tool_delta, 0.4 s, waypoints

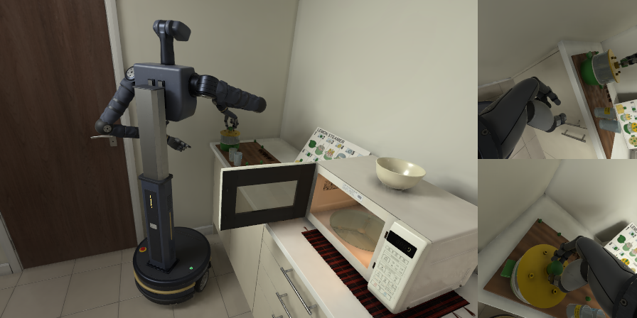R -25 530 1688, 0 100 0, 95 1 33, 24, tips 14 27 124, 24 65 125, 5 66 125, -10 43 56, -22 42 51. L -301 640 1564, 91 18 -37, -22 -53 -82, 10, tips 15 -30 124, 15 -64 125, 6 -44 74, -10 -40 66, -22 -39 59. Base. Camera 701, 3 41 91, 100 -6 0

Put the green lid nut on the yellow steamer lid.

R498500502500500500516t500489500i501511500m500510501r500499502l500499501 L500501500500500500501t500501501i500500500m500500500r500500499l500501500 B500500500
